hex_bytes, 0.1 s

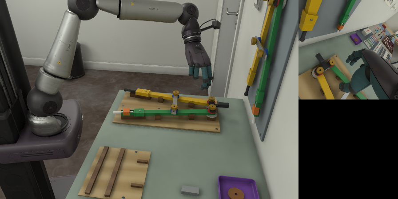R 177 446 808, 0 100 0, 27 0 -96, 60, tips 14 9 124, 23 84 125, 6 84 125, -10 40 65, -22 39 59. Base. Camera 593, 0 54 84, 100 1 0

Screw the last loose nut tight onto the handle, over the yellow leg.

74B7F47998087F970B60B800800800800800800800800800800800800800800800800800800
